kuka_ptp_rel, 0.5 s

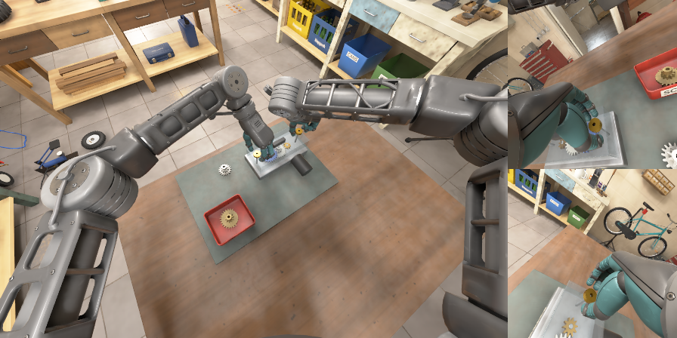R joints 110 29 -120 92 78 -93 130, 589 -221 109, 0 0 -100, 33 -94 0, 33, tips 15 22 124, 24 71 125, 7 71 125, -10 41 65. L joints 85 7 -84 60 119 -89 -85, 517 -59 112, 0 0 -100, 74 68 0, 33, tips 15 -22 124, 24 -70 125, 6 -71 125, -10 -40 65. Torso joints 373. Base. Head -8 64. Camera 222 -9 597, 44 -6 -90, -13 -99 0

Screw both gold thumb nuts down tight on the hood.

R: PTP_REL {A1 4.54, A2 16.03, A3 -3.48, A4 14.27, A5 -13.55, A6 29.52, A7 -41.25}
R: GRIP(33.3)
R: SET_ring({ring_x 0.0, ring_y -0.3, ring_z 1.0})
L: PTP_REL {A1 7.15, A2 14.93, A3 -11.00, A4 27.65, A5 -16.24, A6 35.04, A7 60.29}
L: GRIP(33.5)
L: SET_ring({ring_x 0.0, ring_y 0.1, ring_z 1.5})
